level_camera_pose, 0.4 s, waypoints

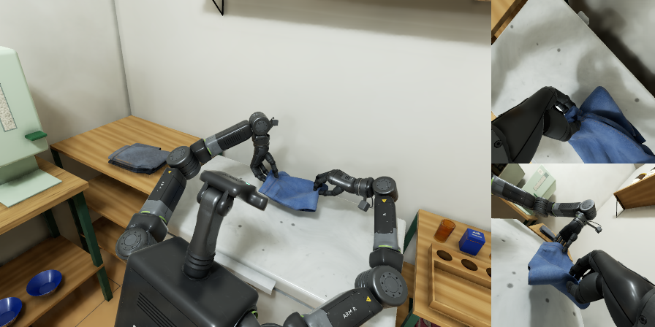R 311 602 832, -43 81 40, -67 -58 46, 5, tips 16 41 122, 21 61 125, 4 61 125, -12 56 122, -27 58 109. L 149 604 914, 62 68 -38, 54 -73 -41, 9, tips 16 -37 123, 22 -61 125, 4 -60 125, -12 -57 122, -28 -58 109. Base. Camera 1577, 3 52 85, 100 -7 0
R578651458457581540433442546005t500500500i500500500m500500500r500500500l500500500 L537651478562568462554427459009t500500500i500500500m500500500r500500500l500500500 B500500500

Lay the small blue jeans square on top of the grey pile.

R578643458457581540433442546000t501512496i499490497m501496498 L537643479562568461555427460000t501484494i499510497m501504498r500501499
